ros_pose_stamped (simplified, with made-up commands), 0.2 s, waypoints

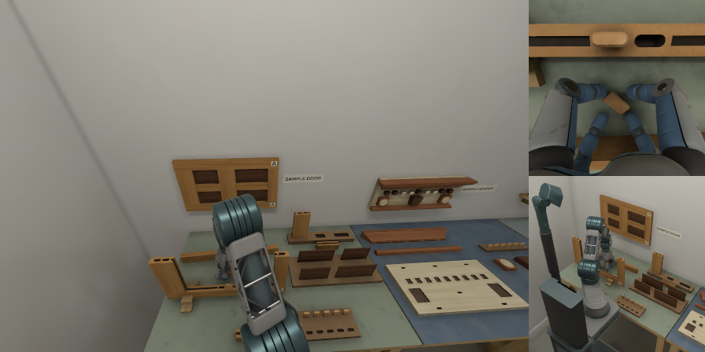R 488 281 17, -1 0 -100, 71 71 0, 48, tips 0 -34 157, 33 0 157, 0 33 157, -33 0 157. Base. Camera 29 158 785, 85 -5 -52, -5 -100 0
pose: {position: {x: 0.4884, y: 0.2807, z: 0.0174}, orientation: {x: -0.383, y: -0.924, z: 0.001, w: 0.002}}
gripper: {position: 0.0480}
thumb: {thumb_x: 0.0000, thumb_y: -0.0336, thumb_z: 0.1573}
index: {index_x: 0.0330, index_y: 0.0000, index_z: 0.1572}
middle: {middle_x: 0.0000, middle_y: 0.0333, middle_z: 0.1570}
ring: {ring_x: -0.0332, ring_y: 0.0000, ring_z: 0.1571}
base: {forward: 0.0000, left: 0.0000, turn_left: 0.000}

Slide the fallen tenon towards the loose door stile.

pose: {position: {x: 0.4885, y: 0.2809, z: 0.0138}, orientation: {x: -0.383, y: -0.924, z: 0.002, w: 0.003}}
gripper: {position: 0.0467}
thumb: {thumb_x: 0.0000, thumb_y: -0.0318, thumb_z: 0.1572}
index: {index_x: 0.0312, index_y: 0.0000, index_z: 0.1573}
middle: {middle_x: 0.0000, middle_y: 0.0312, middle_z: 0.1575}
ring: {ring_x: -0.0317, ring_y: 0.0000, ring_z: 0.1575}
base: {forward: 0.0001, left: 0.0000, turn_left: 0.000}
